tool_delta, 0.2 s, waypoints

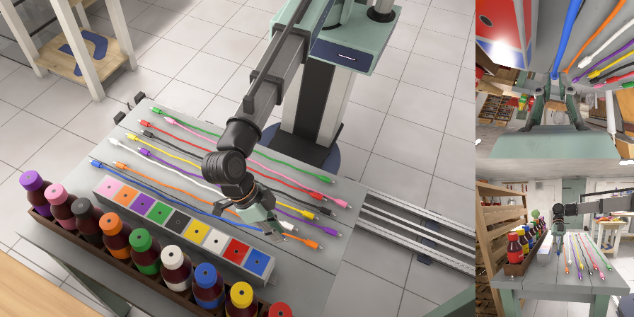R 87 791 375, 53 81 -25, 17 19 97, 15. Base. Camera 1666, -1 80 60, 100 1 0

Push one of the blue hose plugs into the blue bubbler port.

R490491481495528474485 B500500500
